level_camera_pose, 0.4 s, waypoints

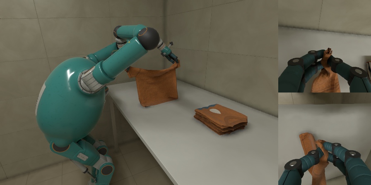R -89 211 1064, 9 94 33, -42 -26 87, 0, tips 0 -8 146, 12 4 148, -12 6 146. L 266 216 1222, 69 72 12, 33 -16 -93, 0, tips 0 10 145, 12 -4 147, -12 -3 147. Base. Camera 490, -2 34 94, 100 5 0
R478553516509594533458474587000t500500500i500500500m500500500 L567554556569572512533484407000t500500500i500500500m500500500 B500500500

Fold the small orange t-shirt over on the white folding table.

R474562526506594533459472587000t500528483i500477487m500480489 L562563565564575515535489407000t500474486i500520489m500519489
